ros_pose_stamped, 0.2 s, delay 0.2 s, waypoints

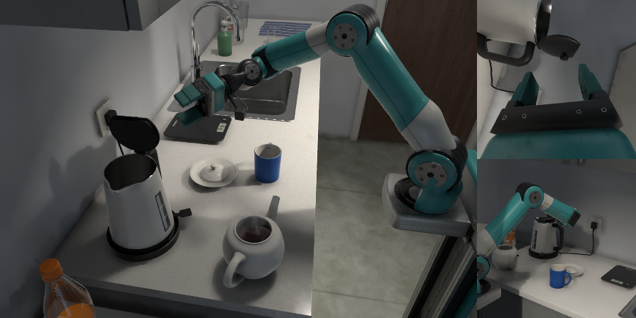R 819 -97 292, 68 70 -22, -13 40 91, 70. Camera 541 650 720, 16 -79 -59, -98 -19 -1
pose: {position: {x: 0.8188, y: -0.0966, z: 0.2918}, orientation: {x: 0.149, y: 0.765, z: 0.526, w: 0.340}}
gripper: {position: 0.0702}

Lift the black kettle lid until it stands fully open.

pose: {position: {x: 0.7878, y: -0.1065, z: 0.2914}, orientation: {x: 0.140, y: 0.782, z: 0.501, w: 0.343}}
